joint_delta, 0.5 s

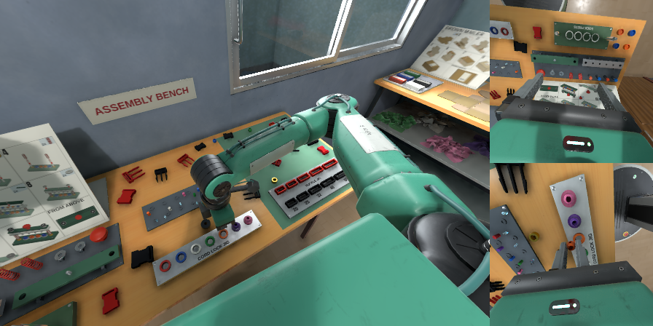R joints 81 31 -94 131 78 -88 10, 371 -72 59, 0 0 -100, -100 0 0, 17. L joints 101 82 -74 127 -71 111 -132, 386 402 286, -1 0 -100, 0 100 0, 110. Torso joints 559. Base. Camera 126 -32 569, 61 -29 -74, -42 -91 0

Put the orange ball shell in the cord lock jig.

R483487487515477502531498 B500500500
